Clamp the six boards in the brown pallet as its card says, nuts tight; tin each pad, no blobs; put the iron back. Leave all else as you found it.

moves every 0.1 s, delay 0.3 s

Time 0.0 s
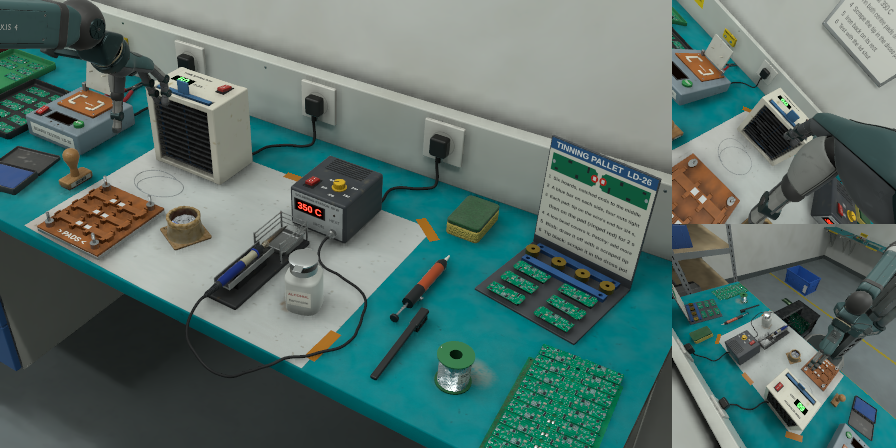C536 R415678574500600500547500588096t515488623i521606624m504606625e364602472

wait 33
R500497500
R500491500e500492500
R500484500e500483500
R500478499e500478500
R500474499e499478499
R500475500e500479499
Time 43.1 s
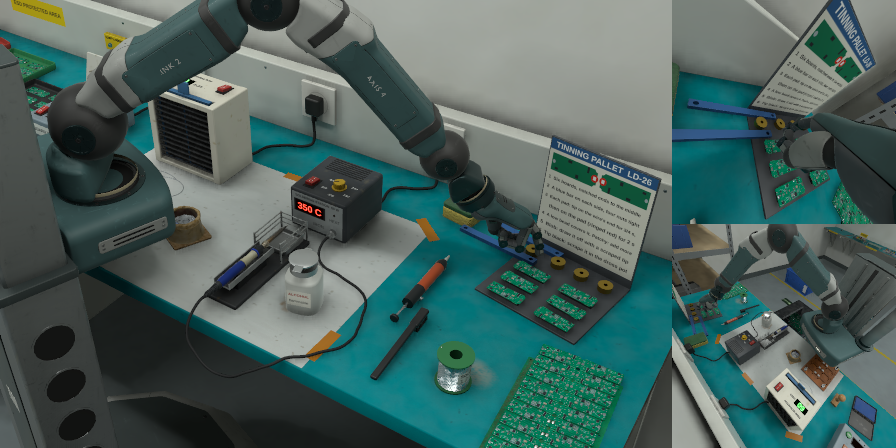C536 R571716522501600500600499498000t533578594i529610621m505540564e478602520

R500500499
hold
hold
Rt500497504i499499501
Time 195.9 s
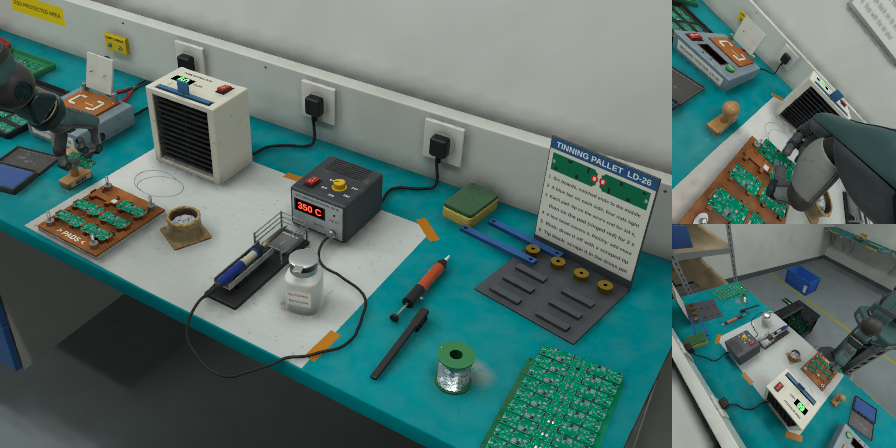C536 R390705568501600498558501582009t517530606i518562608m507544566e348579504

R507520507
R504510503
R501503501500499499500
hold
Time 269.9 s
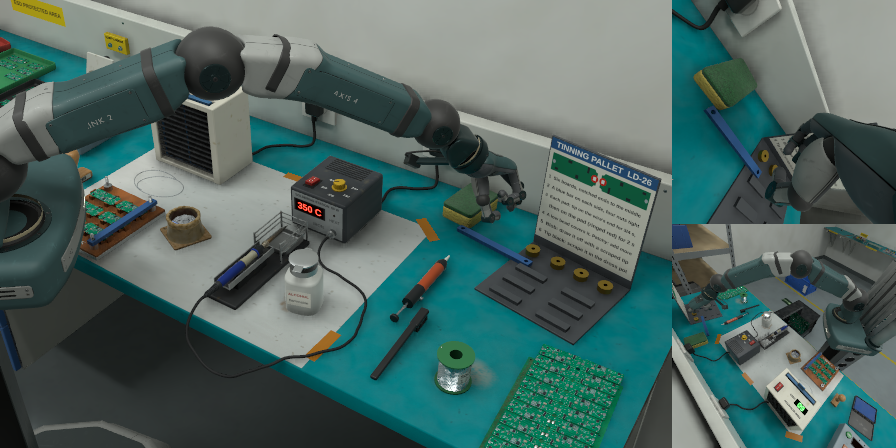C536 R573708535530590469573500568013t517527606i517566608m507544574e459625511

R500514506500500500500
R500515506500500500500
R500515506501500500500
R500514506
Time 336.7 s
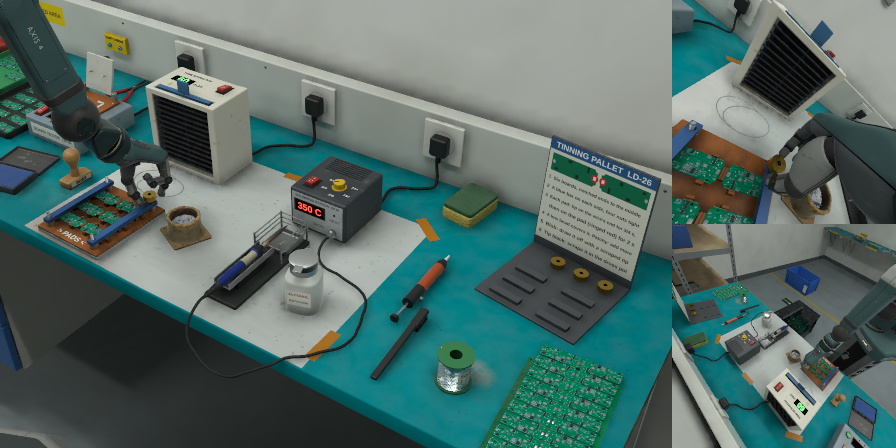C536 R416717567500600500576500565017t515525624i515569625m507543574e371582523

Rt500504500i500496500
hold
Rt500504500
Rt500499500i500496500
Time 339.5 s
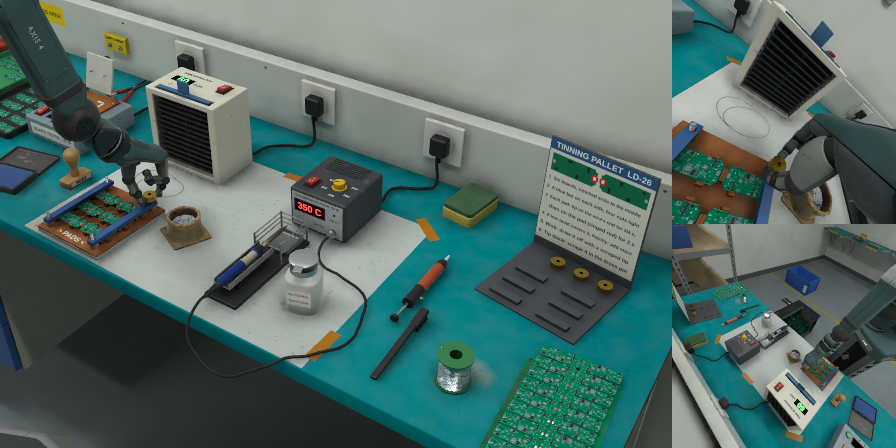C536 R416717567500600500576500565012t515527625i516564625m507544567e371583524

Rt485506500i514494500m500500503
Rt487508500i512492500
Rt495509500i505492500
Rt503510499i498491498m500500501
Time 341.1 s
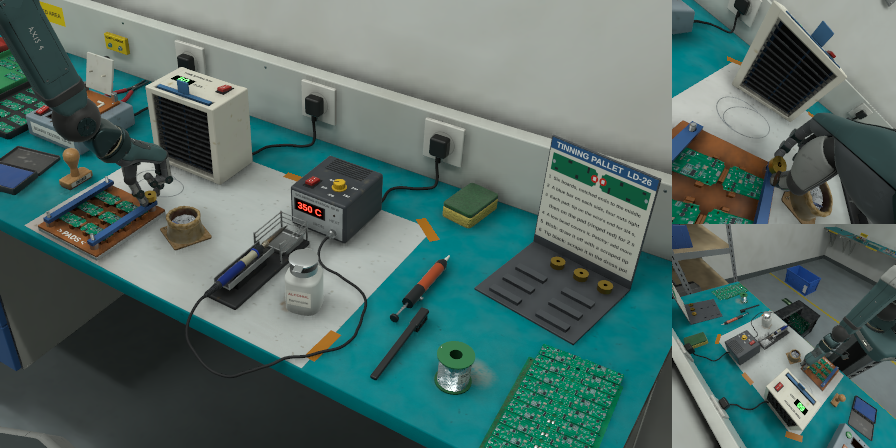C536 R416717567500600500576500565009t512529625i518562625m507544574e372583524

Rt502494500i499506500
Rt499496500i502504500
Rt491499500i508501500
Rt485504500i514496500
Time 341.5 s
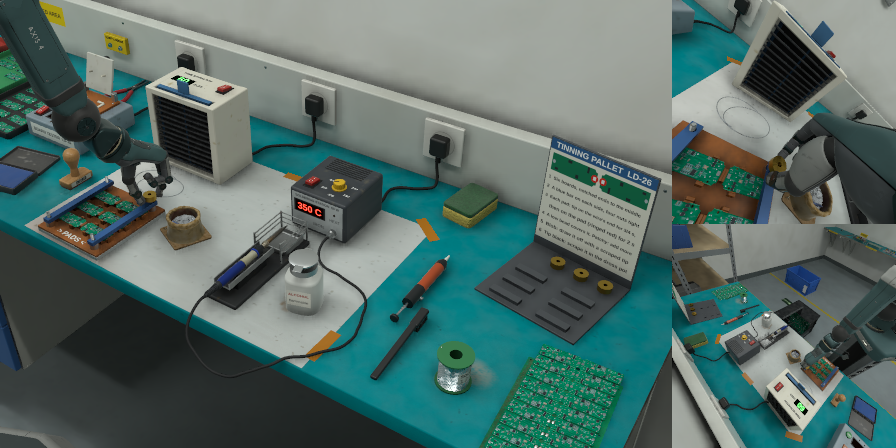C536 R416717567500600500576500565015t516526625i515566625m507545574e371583524

Rt484508500i515493500
Rt491509500i509492500
Rt499510499i501491499
Rt506510499i495490498
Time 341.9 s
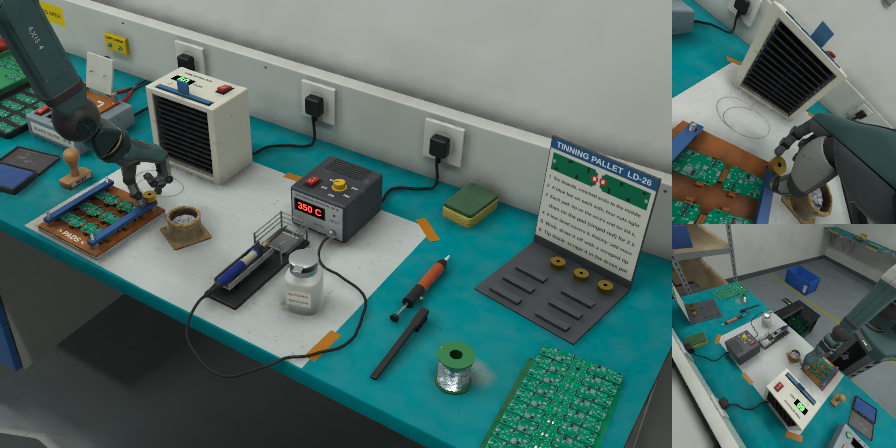C536 R416717567500600500576500565013t502527625i528565625m507545574e371583524

Rt508509499i494490498
Rt507504500i495495498
Rt507503500
Rt509503500i495496498
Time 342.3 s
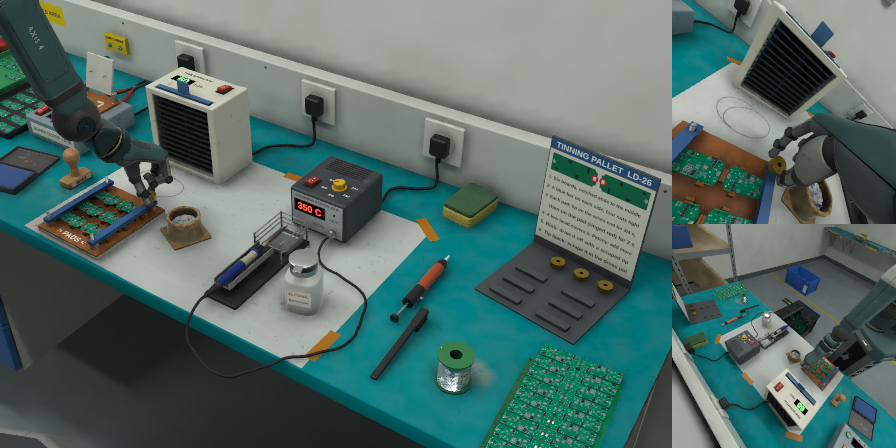C536 R416717567500600500576500565000t502536624i529556625m507545574e371583524

Rt510503499i494496498
Rt511503499i493496498
Rt511505498i493496498
Rt511506498i494494498
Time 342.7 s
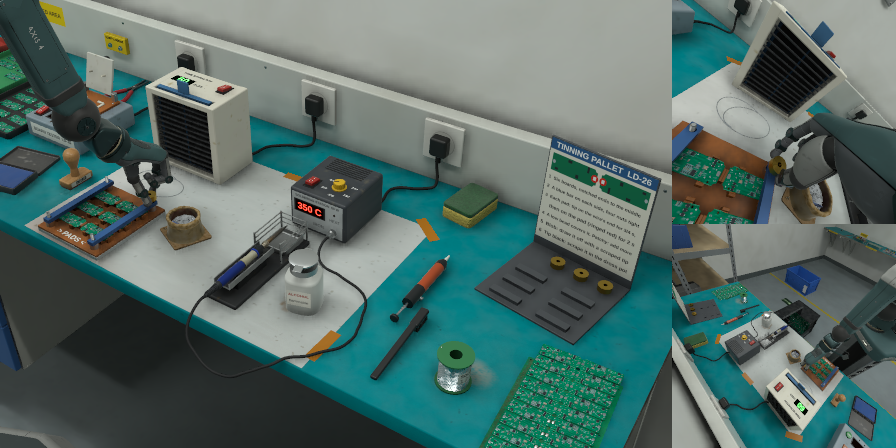C536 R416717567500600500576500565004t504533625i526559625m507545574e371583524

Rt510508498i495494498
hold
Rt504498500i498503500
Rt502495500i499506500
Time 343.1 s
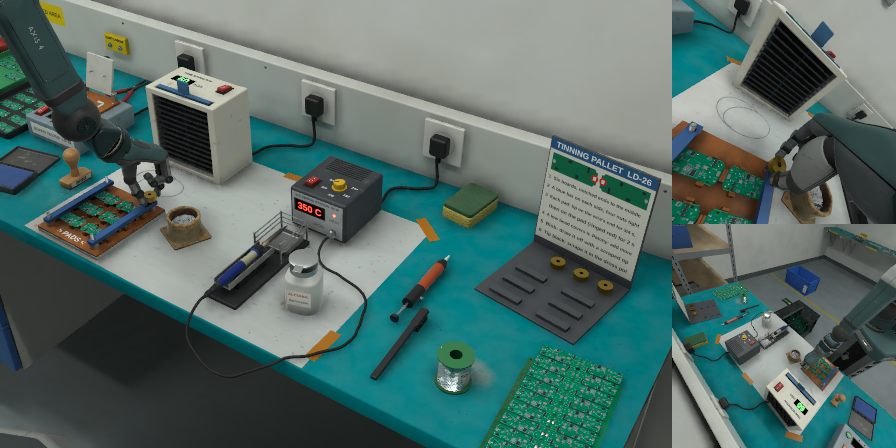C536 R416717567500600500576500565010t512529625i517562625m507545574e371583524

Rt500495500i500506500
Rt494497500i506503500
Rt487502500i512498500
Rt483506500i515493500
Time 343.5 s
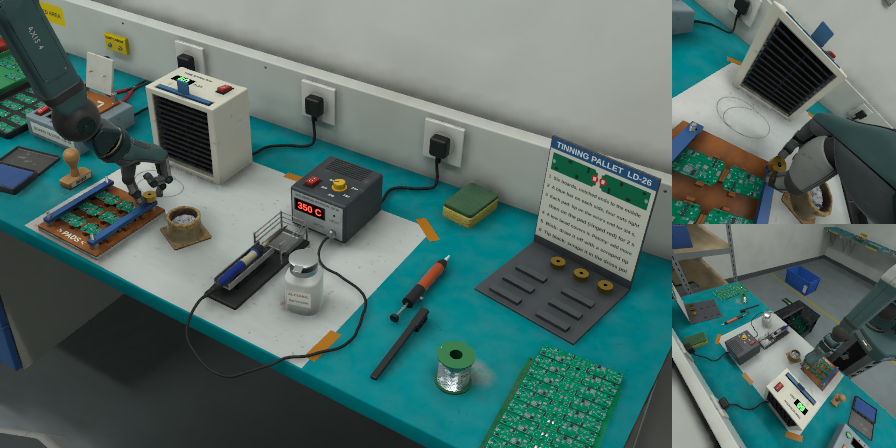C536 R416717567500600500576500565016t516525625i515567625m507545574e371583524

Rt488509499i512492499
Rt496509499i504492499
Rt504510499i497491498
Rt508510499i494490498
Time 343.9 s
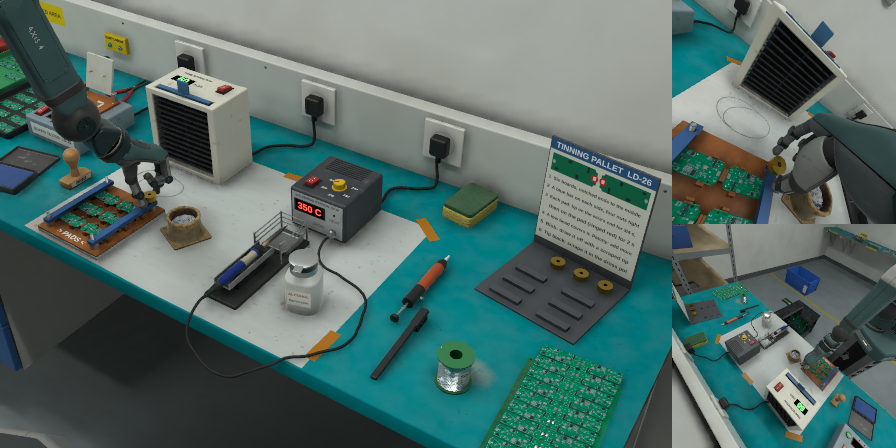C536 R416717567500600500576500565010t499528625i530562625m507545574e371583524

Rt508505500i495493499
Rt508504500i496495499
Ri495496498
Rt509504499i494496497
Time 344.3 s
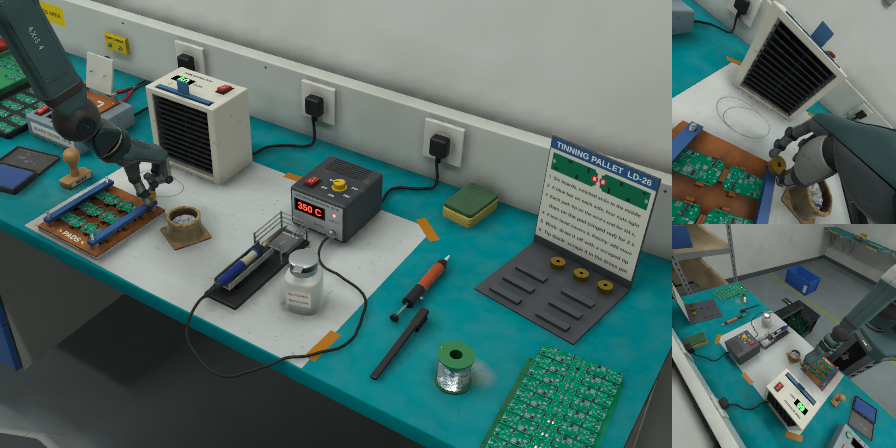C536 R416717567500600500576500565001t502535625i529557625m507545574e371583524

Rt510504498i493496497
Rt512504498i494496497
Rt512506498i494494498
Rt511507498i495493498
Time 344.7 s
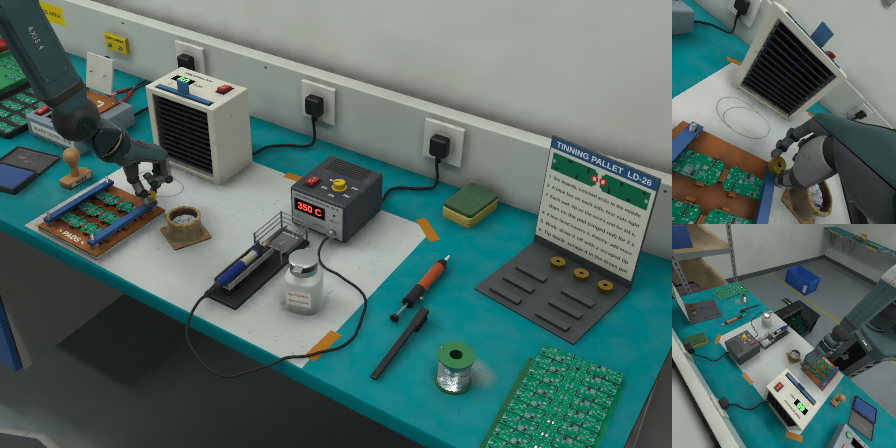C536 R416717567500600500576500565006t505532625i524560625m507545574e371583524

Rt510508498
Rt505499500i497502500
Rt504496500i499505500
Rt502495500i499505500
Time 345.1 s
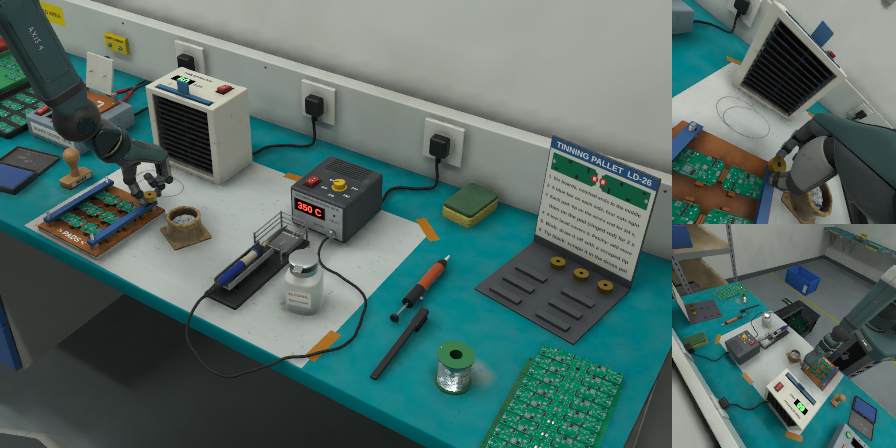C536 R416717567500600500576500565010t513528625i516563625m507545574e372583524

Rt498497500i503504500
Rt490500500i510500500
Rt484505500i514495500
Rt485508500i514492500
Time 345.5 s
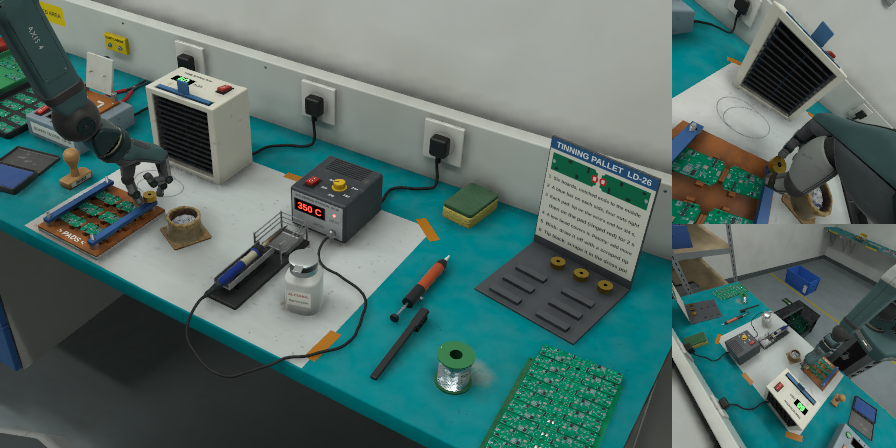C536 R416717567500600500576500565017t515524625i515568625m507545574e371583524

Rt492509500i507492500
Rt501510500i500491499
Rt507510499i494490497
Rt509507500i494492498
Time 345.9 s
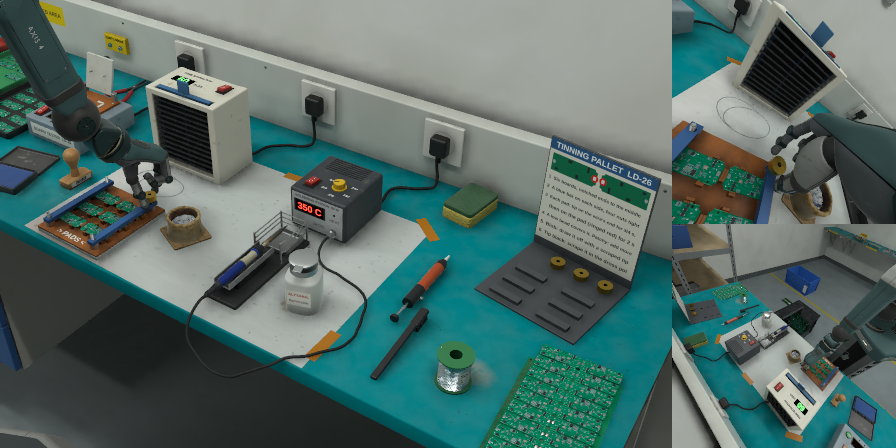C536 R416717567500600500576500565008t499530625i532561626m507545574e371583524

hold
Rt508503499i496495498
Rt509504499i495496498
Rt510504498i494496497
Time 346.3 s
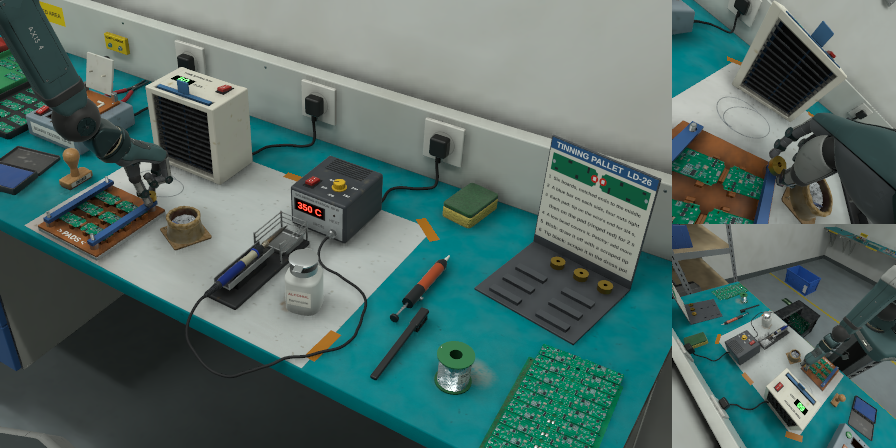C536 R416717567500600500576500565002t502534625i528557625m507545574e371583524

Rt510504498i493496497
Rt511505498i493495497
Rt511506498i494494498
hold
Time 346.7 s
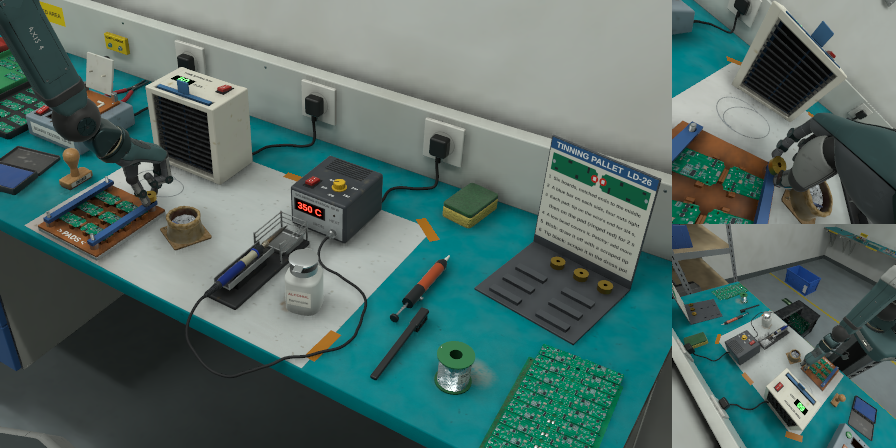C536 R416717567500600500576500565007t507531624i523561625m507545574e372583524

Rt505499500i497502500
Rt503497500i498504500
Rt503495500i499506500
Rt499496500i501504500
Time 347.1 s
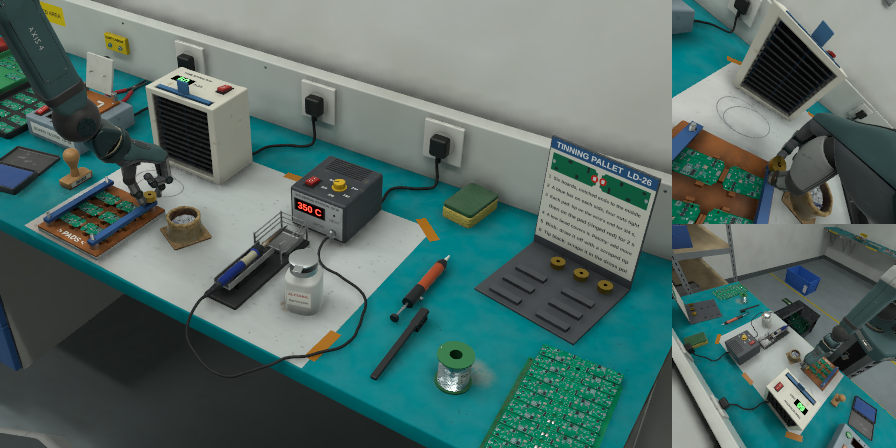C536 R416717567500600500576500565010t514528625i516563625m507545574e372583524

Rt492498500i507502500
Rt485503500i513497500
Rt484507500i515493500
Rt489508500i510492500
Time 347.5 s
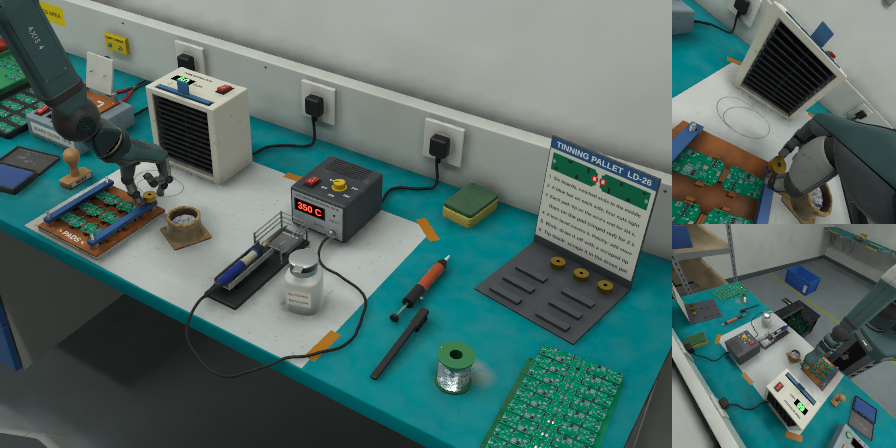C536 R416717567500600500576500565017t514524625i517568625m507545574e371583524

Rt498509499i502491499
Rt505510499i496490498
Rt508510499i494490498
Rt508505500i496494499
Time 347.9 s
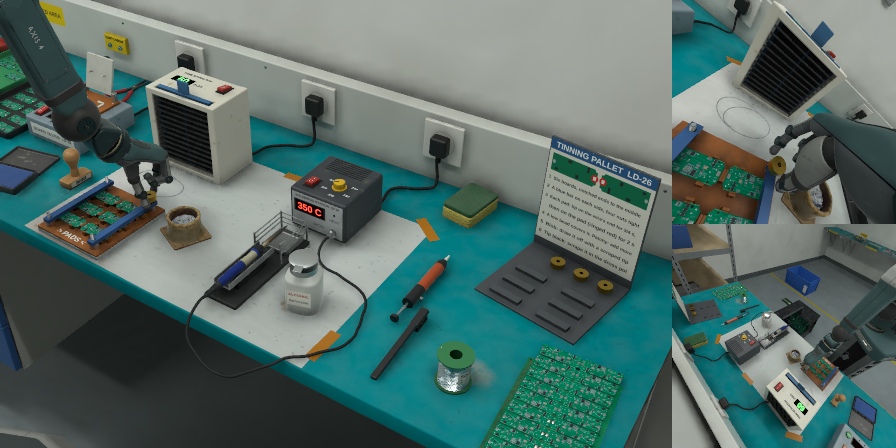C536 R416717567500600500576500565006t498531625i531560625m507545574e371583524

Rt508503500i496496498
Ri495496498
Rt509503499i494496497
Rt510504499i493496498
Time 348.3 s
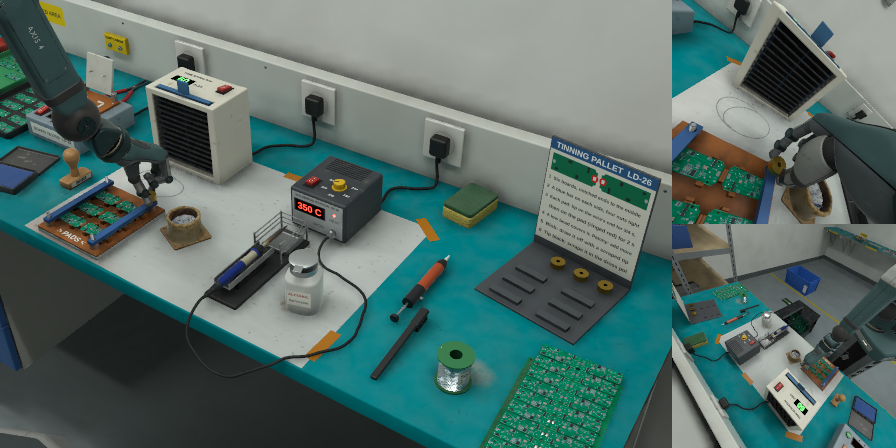C536 R416717567500600500576500565001t502535624i528557625m507545574e371583524

Rt511504498i493496497
Rt512506498i494495498
Ri495494498
Rt509508498
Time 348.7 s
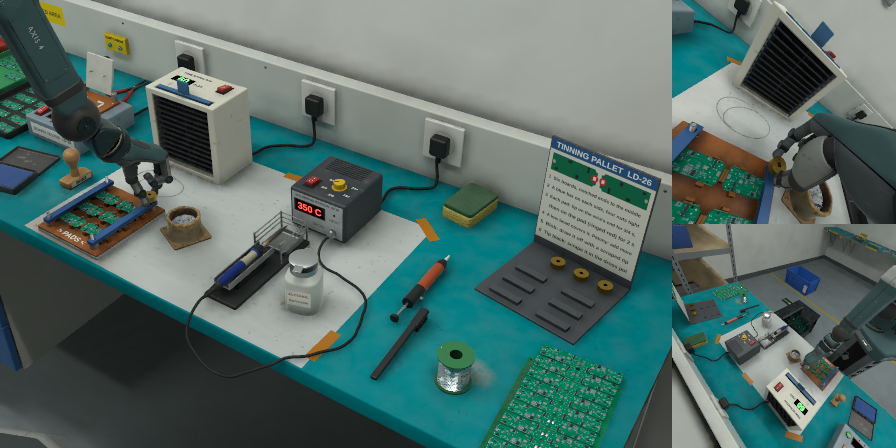C536 R416717567500600500576500565007t507530625i521561625m507545574e371583524

Rt504498500i498502500
Rt503495500i499505500
Rt500495500i499506500
Rt495497500i504504500
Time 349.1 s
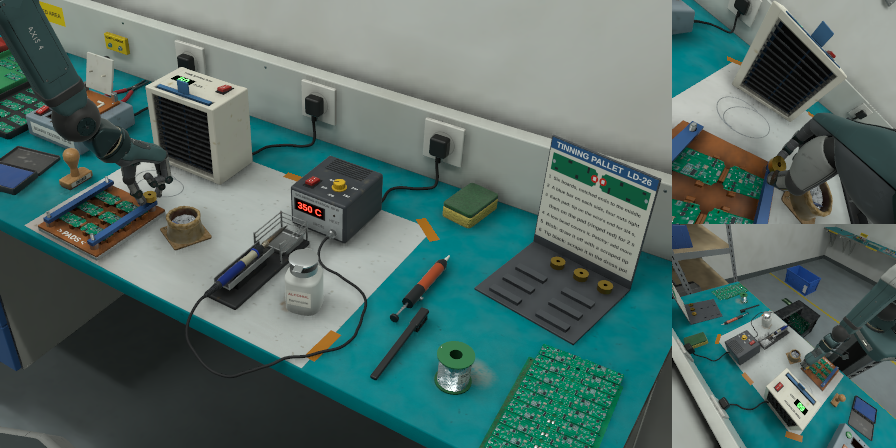C536 R416717567500600500576500565011t515528625i515563625m507545574e371583524

Rt488501500i511499500
Rt484506500i516494500
Rt486508500i514492500
Rt494509499i506492499
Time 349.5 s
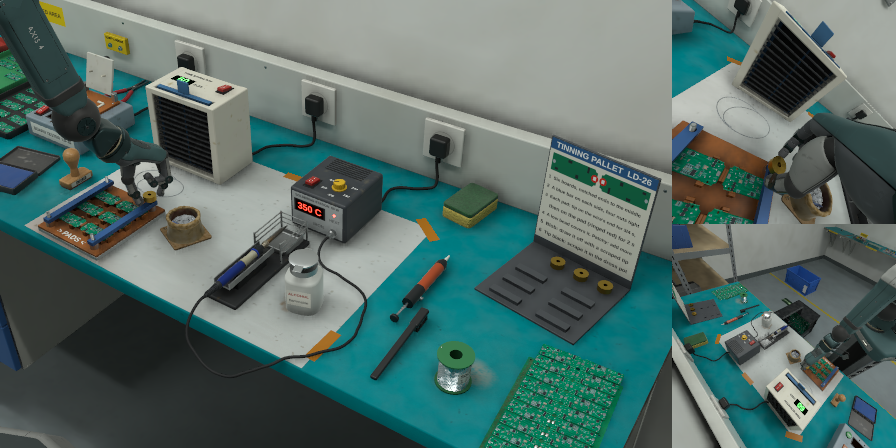C536 R416717567500600500576500565017t511524625i519568625m507545574e371583524

Rt503510499i498491498
Rt508510499i494490498
Rt508505500i494493499
Rt507504500
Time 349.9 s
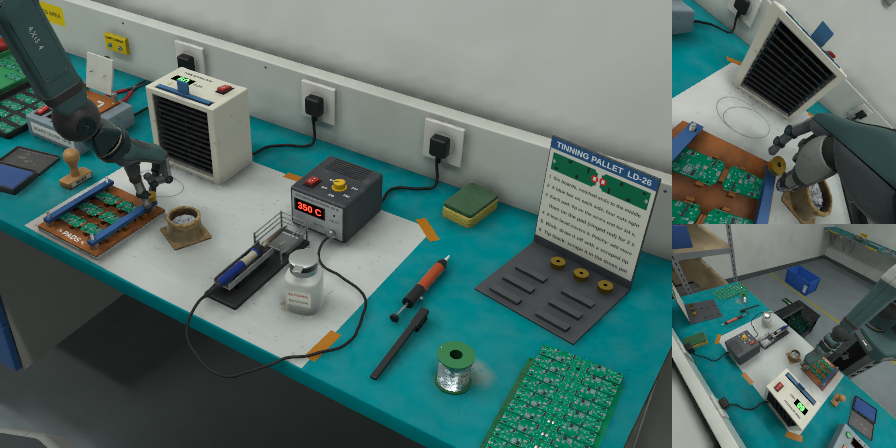C536 R416717567500600500576500565003t500534624i531558624m507545574e371583524

Rt508504500i495495498
Rt509503499i495496497
Rt511504498i494496497
Rt511504498i493496497
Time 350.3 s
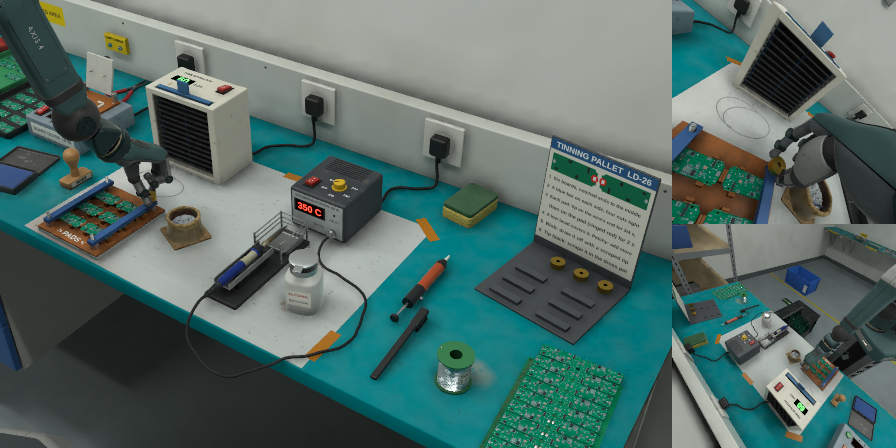C536 R416717567500600500576500565002t502534625i527557625m507545574e371583524

Rt512506498i493495498
Rt511507498i494494498
Rt509508498
Rt505499500i497502500
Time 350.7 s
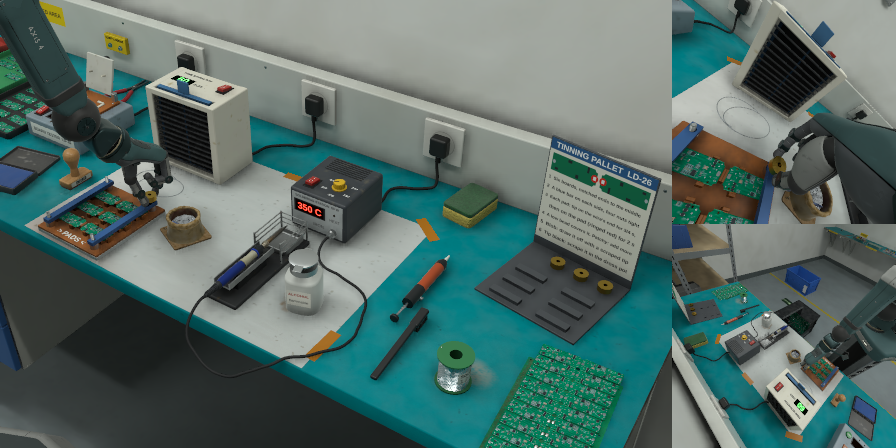C536 R416717567500600500576500565009t509529624i520562625m507545574e371583524

Rt503496500i498504500
Rt502495500i499506500
Rt498496500i502504500
Rt490499500i508501500
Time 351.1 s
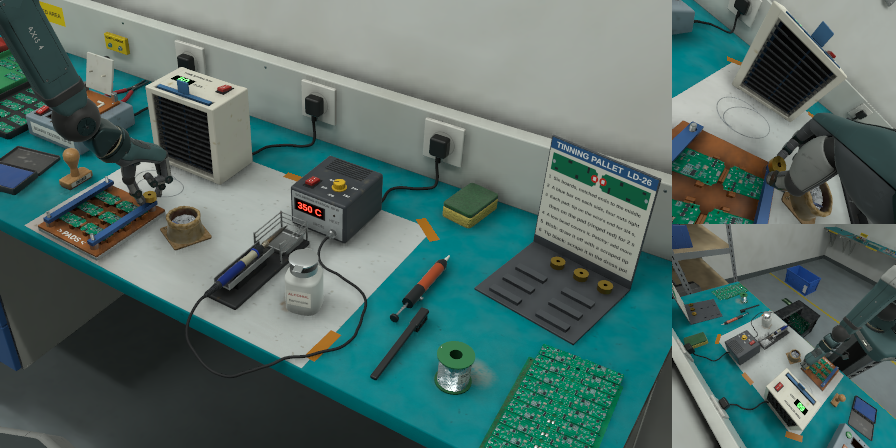C536 R416717567500600500576500565013t516527625i515564625m507545574e371583524

Rt485504500i514496500
Rt484508500i515493500
Rt491509500i509492500
Rt499510499i501491499
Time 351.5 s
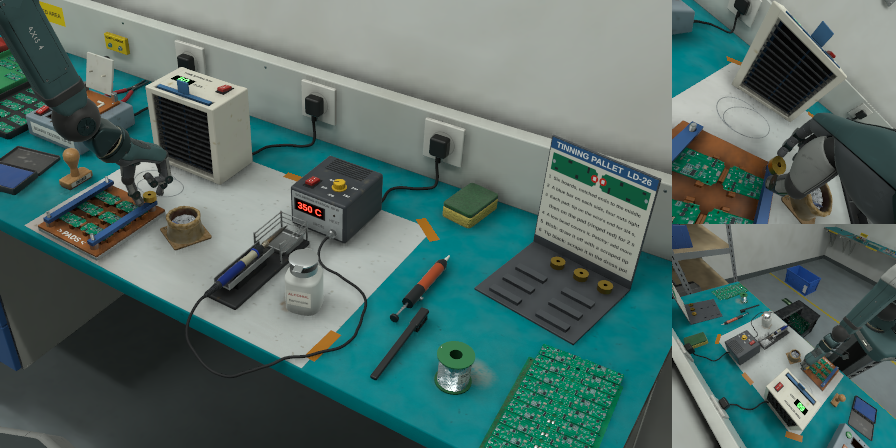C536 R416717567500600500576500565017t508524625i523567625m507545574e371583524

Rt506510499i495490498
Rt508509499i494490497
Rt508504500i495494498
Rt508504500i495495498
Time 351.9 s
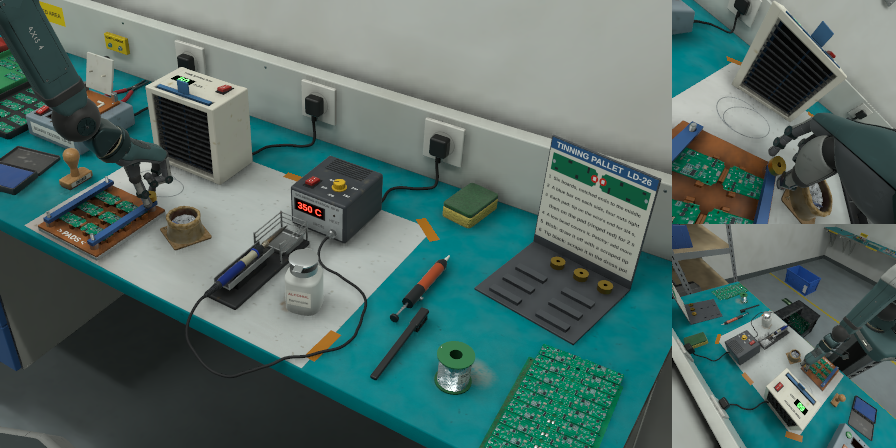C536 R416717567500600500576500565001t501535624i530557625m507545574e371583524

Rt509503499i495496498
Rt510503499i494496498
Rt511504498i494496497
Rt511505498i493495497
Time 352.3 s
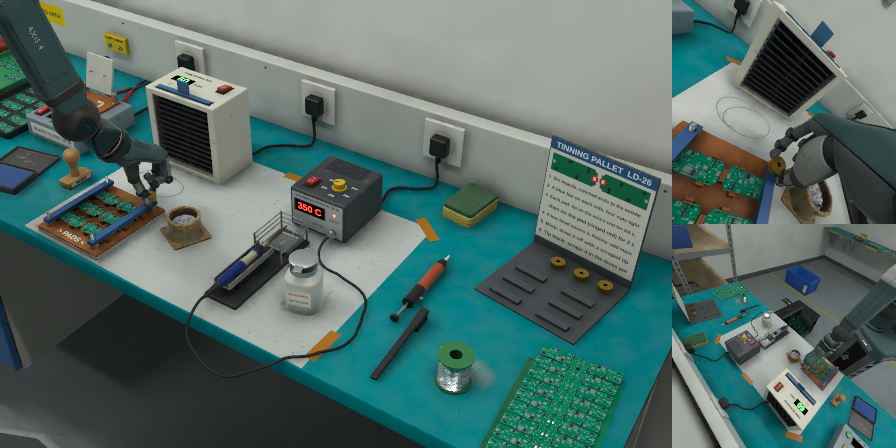C536 R416717567500600500576500565003t503533625i527558625m507545574e371583524

Rt511507498i494494498
Rt510508498i495493498
hold
Rt504498500i498503500
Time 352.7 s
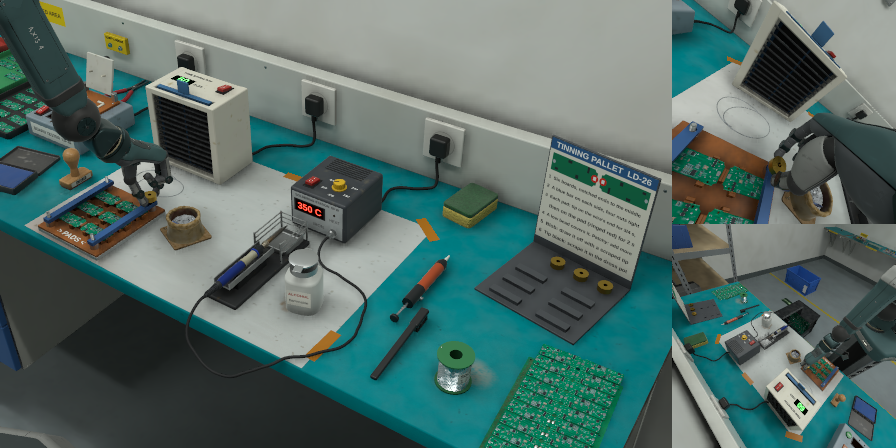C536 R416717567500600500576500565010t511529624i519562625m507545574e371583524

Rt502495500i499506500
Rt500495500
Rt493497500i505503500
Rt487502500i512498500
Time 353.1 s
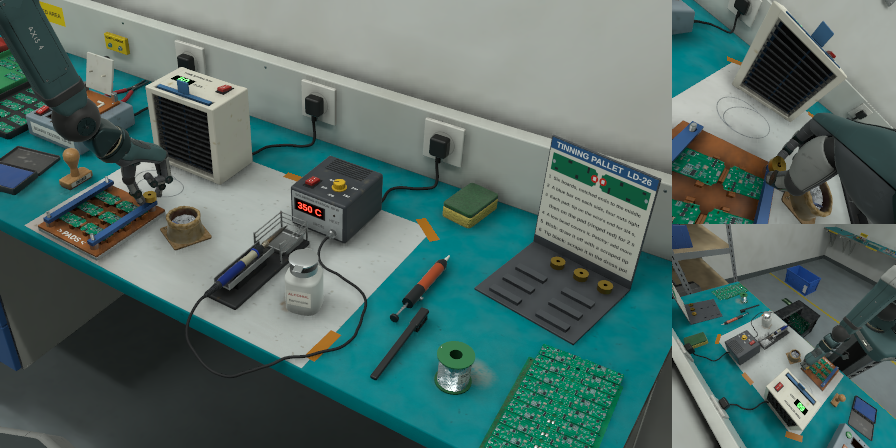C536 R416717567500600500576500565013t516527625i515565625m507545574e371583524

Rt483507500i515494500
Rt488509500i512492500
Rt496509499i504492499
Rt504510499i497490498
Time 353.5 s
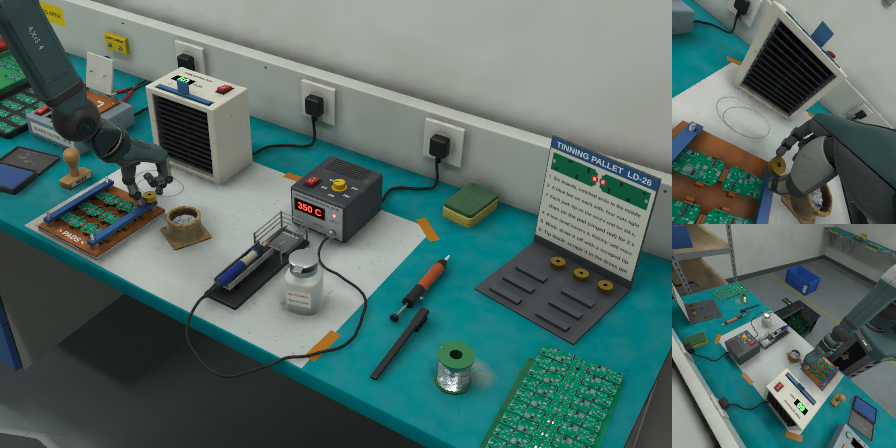C536 R416717567500600500576500565015t504526625i526566625m507545574e371583524

Rt508510499i494490498
Rt508505500i495493499
Rt508504500i496495498
Rt508504500i495495498
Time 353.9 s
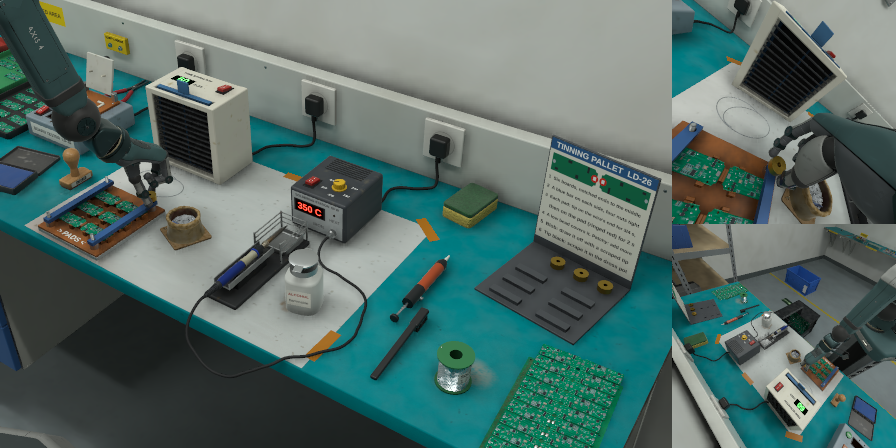C536 R416717567500600500576500565001t501535624i529557625m507545574e371583524

Rt509504499i494496497
Rt511504499i494496498
Rt512505498i494495497
Rt512506498i494494498
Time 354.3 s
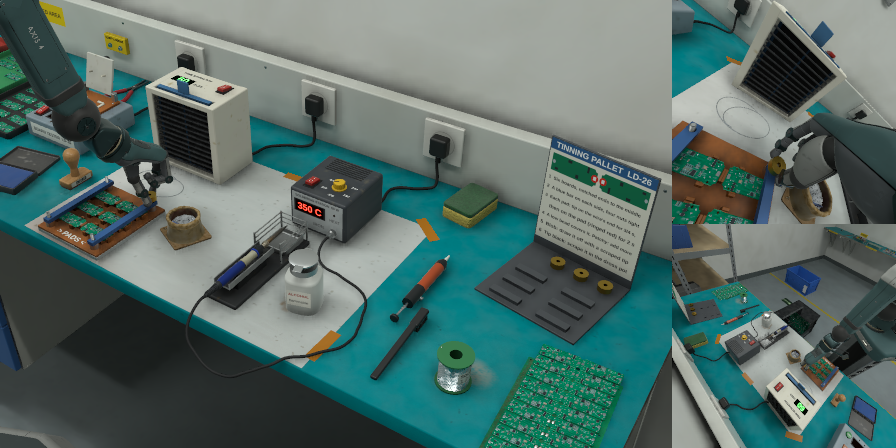C536 R416717567500600500576500565004t503533625i526559625m507545574e371583524

Rt511507498i494493498
Rt510508498
Rt506498500i497502500
Rt504496500i499505500
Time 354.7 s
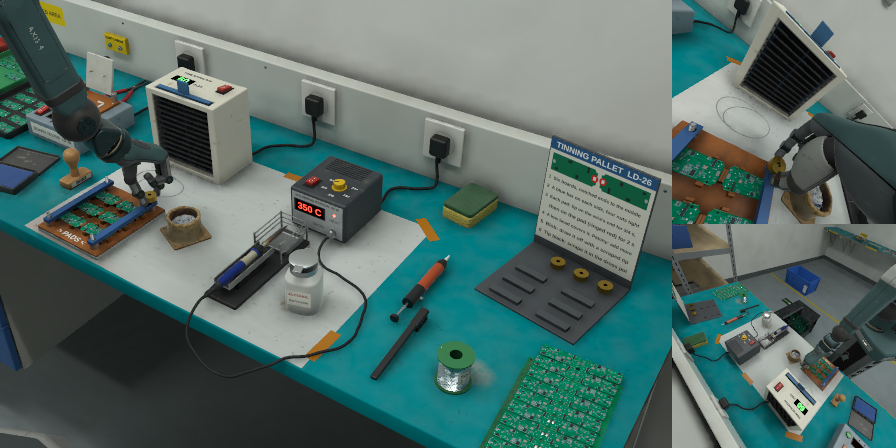C536 R416717567500600500576500565010t511529625i518563625m507545574e372583524

Rt502495500i499505500
Rt497497500i503504500
Rt489500500i510500500
Rt484505500i515495500
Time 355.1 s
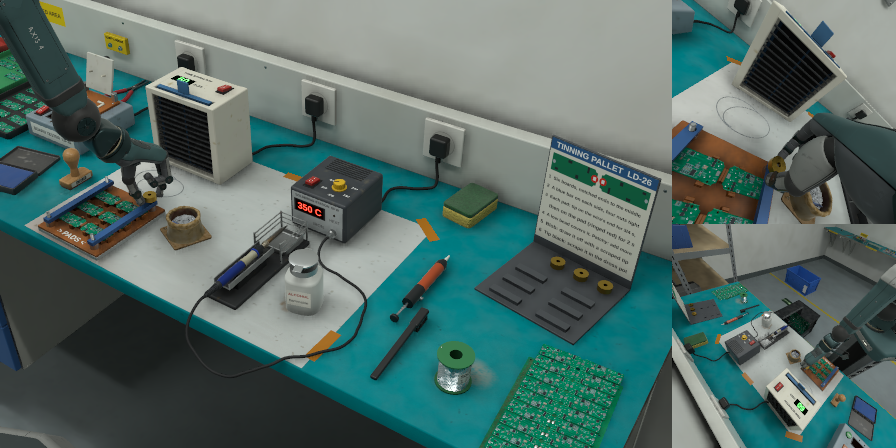C536 R416717567500600500576500565016t516525625i515567625m507545574e371583524

Rt485508500i514492500
Rt492509499i507492499
Rt501510499i499491498
Rt507510499i494490498
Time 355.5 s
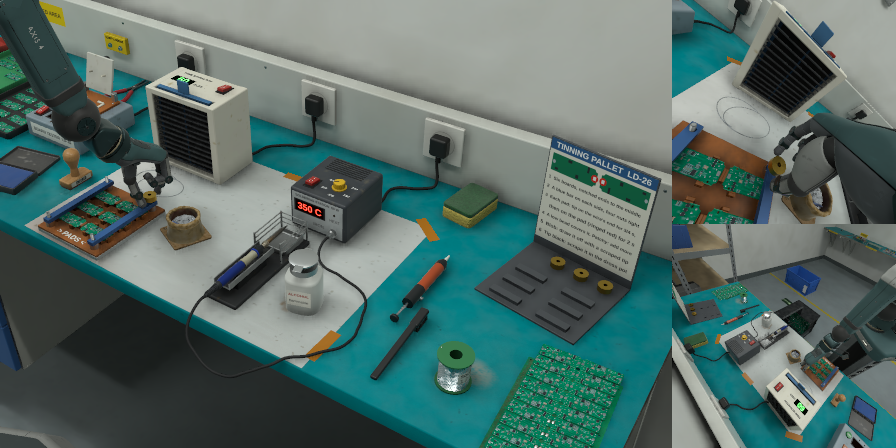C536 R416717567500600500576500565012t501527625i529564626m507545574e371583524

Rt509506500
Rt508504500
Rt508503500i496495498
Rt509503499i495496497
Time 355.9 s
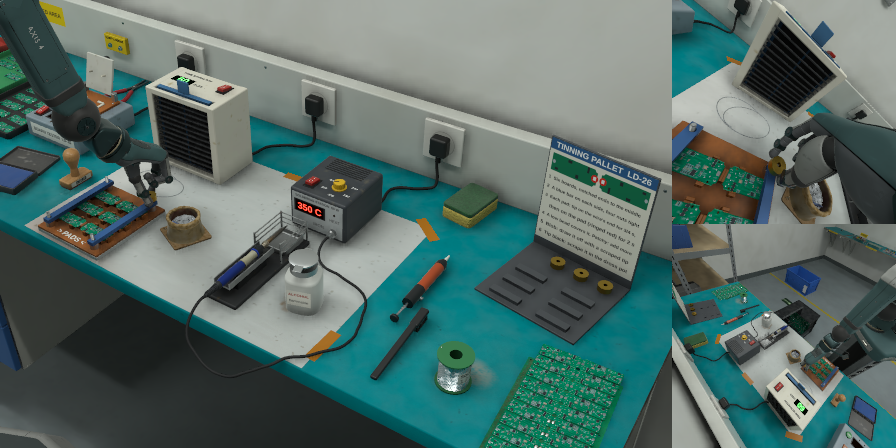C536 R416717567500600500576500565000t501535624i528557625m507545574e371583524

Rt510504498i494496497
Rt510504498i493496497
Rt511505498i493495498
Rt511506498i494494498
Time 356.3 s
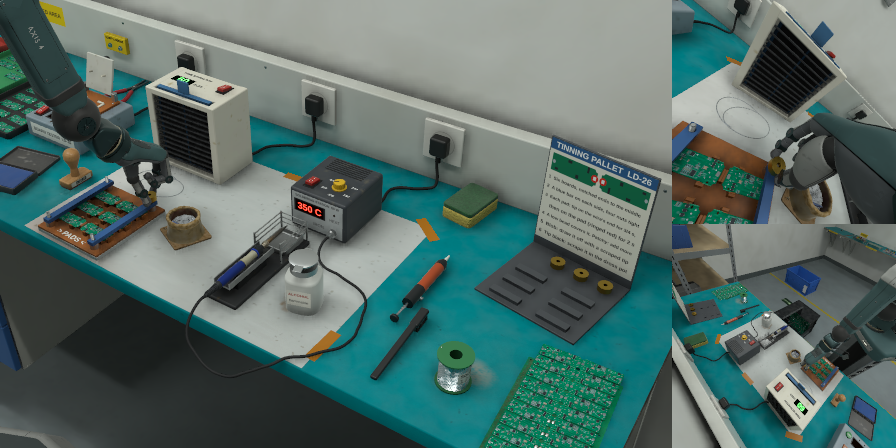C536 R416717567500600500576500565005t505532624i525559625m507545574e371583524

Rt510508498i496493498
Rt505499500i497502500
Rt503497500i498504500
Rt502494500i499506500
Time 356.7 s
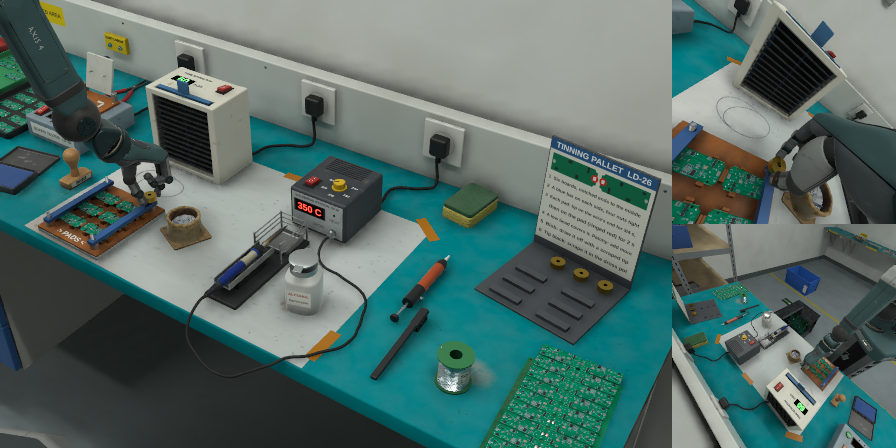C536 R416717567500600500576500565010t513529624i516562625m507545574e372583524

Rt499496500i501504500
Rt492498500i507502500
Rt486503500i513497500
Rt484507500i515493500
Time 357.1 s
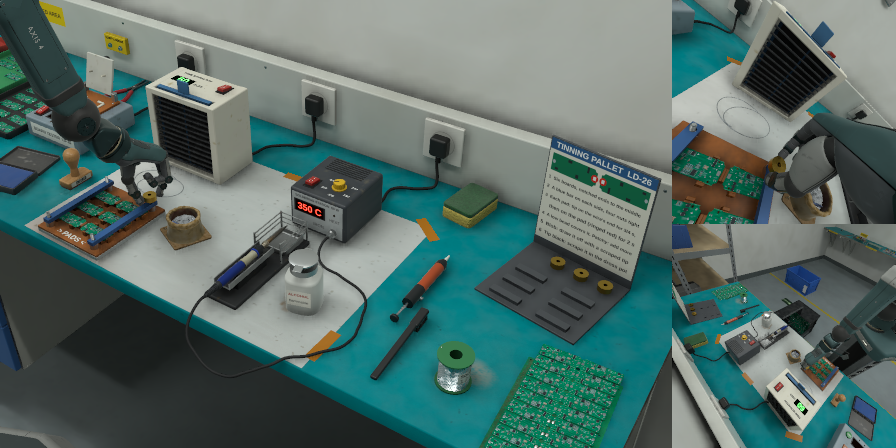C536 R416717567500600500576500565017t516524624i515567625m507545574e371583524

Rt489509500i510492500
Rt498509500i503492499
Rt505510499i496490498
Rt508510499i494490498
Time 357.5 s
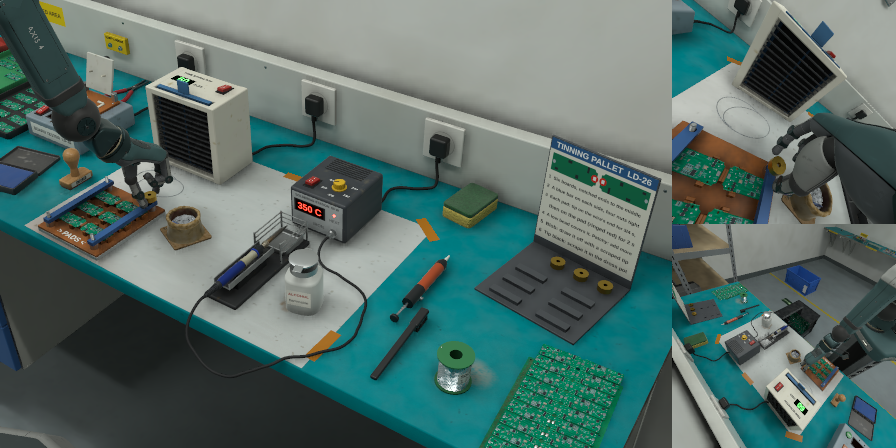C536 R416717567500600500576500565010t499529625i531562625m507545574e371583524

Rt508505500i495494499
hold
Rt508503500i495496498
Rt509503499i494496498
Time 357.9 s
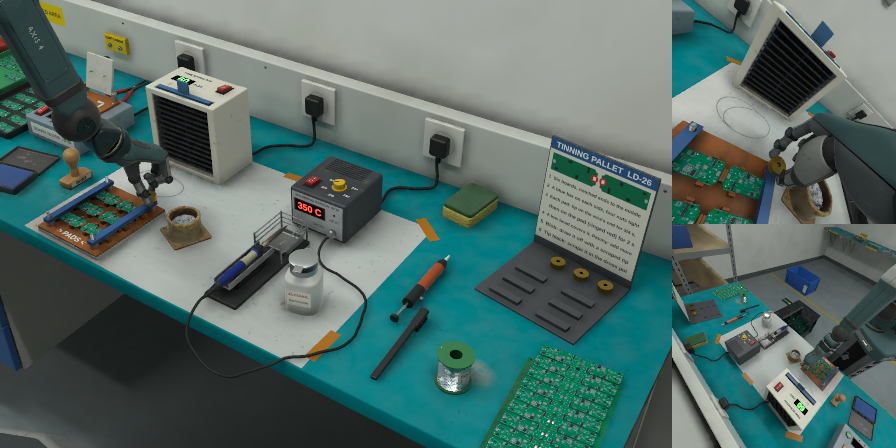C536 R416717567500600500576500565000t502535624i528556625m507545574e371583524

Rt511503498i494496497
Rt511505498i493496497
R500500499t511506498i494495497
Rt511507498i495494498
